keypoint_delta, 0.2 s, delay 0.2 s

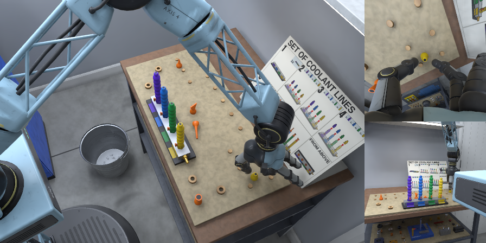R 240 887 409, 6 100 0, 98 -6 -17, 32, tips 0 -29 176, 30 122 159, 0 27 178, -30 125 156. Base. Camera 957, 0 83 56, 100 0 0

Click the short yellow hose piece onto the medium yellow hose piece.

R500519498496501502505500500t500500500i500502498m500500500r500500500 B500500500
